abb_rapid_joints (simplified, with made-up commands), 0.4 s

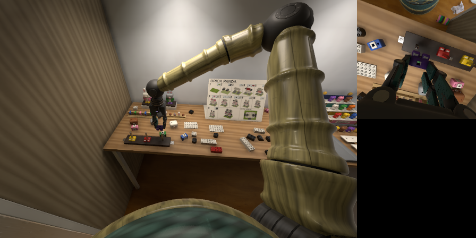R joints 128 27 48 114 -64 -59 86, 659 -66 882, 1 0 -100, 33 94 0, 38. Torso joints 520. Base. Head -16 41. Camera 130 -25 1377, 72 -21 -66, -28 -96 0
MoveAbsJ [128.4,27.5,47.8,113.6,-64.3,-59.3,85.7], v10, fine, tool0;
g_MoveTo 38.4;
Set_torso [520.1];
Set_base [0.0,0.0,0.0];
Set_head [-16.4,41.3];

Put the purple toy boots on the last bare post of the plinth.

MoveAbsJ [128.8,28.3,47.1,114.7,-64.4,-59.3,86.8], v40, fine, tool0;
g_MoveTo 27.0;
Set_base [-0.1,0.0,0.0];
Set_head [-16.2,41.3];
